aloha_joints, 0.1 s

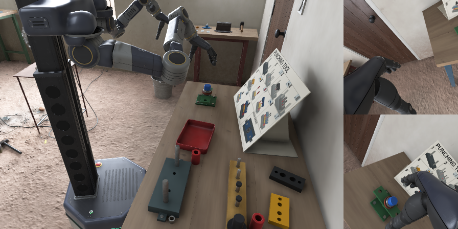R joints 9 81 -69 87 44 -97 65, 545 17 1016, 0 0 -100, 100 0 0, 96, tips 15 -12 123, 21 106 124, 4 106 125, -13 107 122, -28 104 102. L joints 78 73 -54 116 70 -97 25, 427 339 1051, 0 -1 -100, -100 0 0, 96, tips 15 12 123, 21 -106 124, 4 -106 125, -13 -107 122, -28 -104 102. Torso joints 550. Base. Camera 253 -1013 1425, 12 82 -55, 99 -14 0
[1.362, 1.271, -0.940, 2.030, 1.223, -1.686, 0.428, 1.00, 0.015, 0.012, 0.123, 0.021, -0.106, 0.124, 0.004, -0.106, 0.125, -0.013, -0.107, 0.122, -0.028, -0.104, 0.102, 0.160, 1.417, -1.197, 1.517, 0.761, -1.699, 1.138, 1.00, 0.015, -0.012, 0.123, 0.021, 0.106, 0.124, 0.004, 0.106, 0.125, -0.013, 0.107, 0.122, -0.028, 0.104, 0.102, 0.550, 0.000, 0.000, 0.000]

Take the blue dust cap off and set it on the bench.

[1.362, 1.274, -0.936, 2.040, 1.226, -1.690, 0.437, 1.00, 0.015, 0.012, 0.123, 0.021, -0.106, 0.124, 0.004, -0.106, 0.125, -0.013, -0.107, 0.122, -0.028, -0.104, 0.102, 0.168, 1.416, -1.194, 1.531, 0.761, -1.703, 1.141, 1.00, 0.015, -0.012, 0.123, 0.021, 0.106, 0.124, 0.004, 0.106, 0.125, -0.013, 0.107, 0.122, -0.028, 0.104, 0.102, 0.550, 0.014, 0.014, 0.010]
